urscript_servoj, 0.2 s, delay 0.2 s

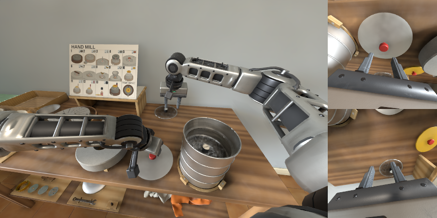R joints 93 48 -84 93 80 -92 71, 524 -258 164, 22 -9 -97, 44 90 2, 46. L joints 94 8 -103 107 -113 62 -119, 390 -103 78, 31 -31 -90, 72 70 0, 52. Torso joints 361. Base. Camera 121 -36 453, 76 -34 -56, -40 -91 0
servoj([1.6151, 0.8346, -1.4636, 1.6264, 1.3890, -1.6139, 1.2392]) # right
rq_move(148) # right
servoj([1.6432, 0.1344, -1.8019, 1.8589, -1.9698, 1.0846, -2.0799]) # left
rq_move(135) # left
set_torso([0.361])
set_base([0.000, 0.000, 0.0000])

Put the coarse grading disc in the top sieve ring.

servoj([1.5541, 0.7024, -1.5272, 1.2818, 1.2705, -1.3804, 0.9761]) # right
servoj([1.6434, 0.1348, -1.8014, 1.8585, -1.9684, 1.0843, -2.0812]) # left
set_base([0.000, 0.000, 0.0001])
